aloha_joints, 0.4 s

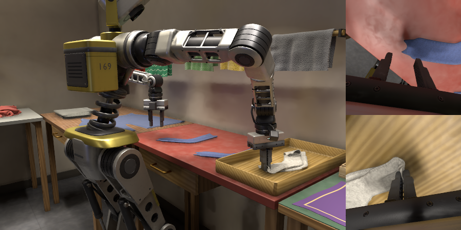R joints 71 91 -111 106 -106 50 -33, 287 -471 780, 5 -3 -100, -81 58 -6, 4. L joints 74 38 -99 119 -111 81 -73, 333 109 842, 0 0 -100, 38 -92 0, 45. Torso joints 425. Base. Camera -580 -852 1130, 72 67 -18, 68 -73 -2
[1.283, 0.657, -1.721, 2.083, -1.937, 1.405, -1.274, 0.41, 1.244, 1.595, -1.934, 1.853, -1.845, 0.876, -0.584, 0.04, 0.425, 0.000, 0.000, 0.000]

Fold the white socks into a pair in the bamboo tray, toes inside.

[1.284, 0.654, -1.721, 2.081, -1.934, 1.407, -1.274, 0.41, 1.240, 1.581, -1.937, 1.833, -1.840, 0.870, -0.590, 0.03, 0.424, 0.000, 0.000, 0.000]
